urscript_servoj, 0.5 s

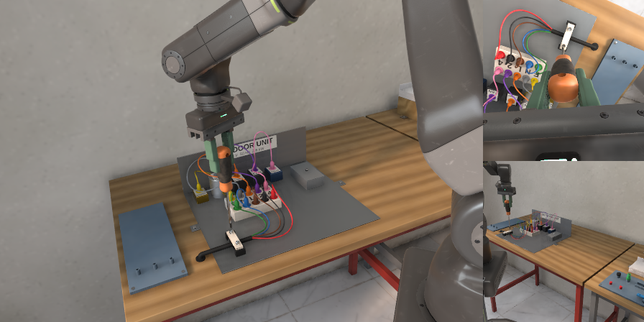R joints 1 30 86 0 65 -164, 531 -73 988, -1 1 -100, 29 96 0, 31. Torso joints 438. Base. Camera 168 496 1333, 43 -78 -46, -89 -44 -10
servoj([0.0186, 0.5252, 1.4987, 0.0066, 1.1310, -2.8651])
rq_move(183)
set_torso([0.438])
set_base([0.000, 0.000, 0.0000])

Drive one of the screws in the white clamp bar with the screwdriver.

servoj([0.0201, 0.5397, 1.5177, 0.0128, 1.0913, -2.8699])
rq_move(205)
set_base([0.000, 0.000, 0.0001])
